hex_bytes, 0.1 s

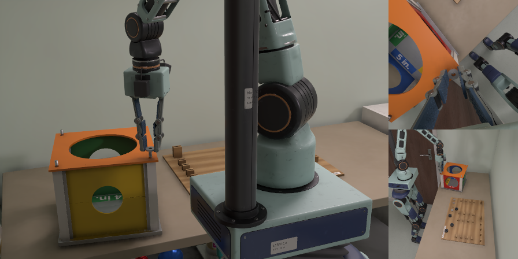R -119 446 1172, -1 100 0, 98 1 -22, 22. Base. Camera 696, -1 33 94, 100 2 0

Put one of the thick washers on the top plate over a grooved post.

802800827800800800FFF800800800
